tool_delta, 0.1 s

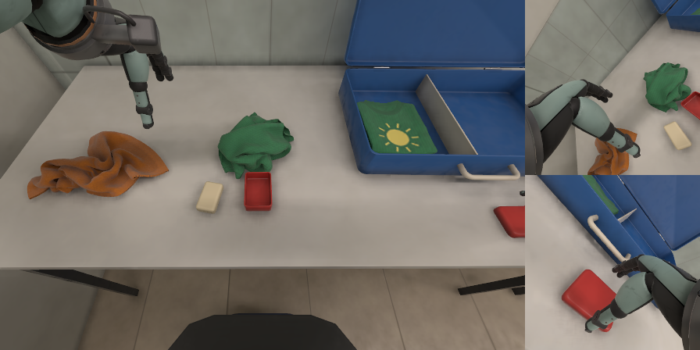R 584 444 197, 0 100 0, 0 0 100, 81, tips 12 -10 103, 18 89 104, 3 90 105. L -146 206 268, 0 100 0, 0 0 -100, 81, tips 13 10 103, 18 -89 104, 3 -90 105. Base. Head 0 44. Camera 496, 0 83 55, 100 0 0

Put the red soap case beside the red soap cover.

R500500498500500500500t500500500i500500500m500500500 L500500500500500500500 B500500500
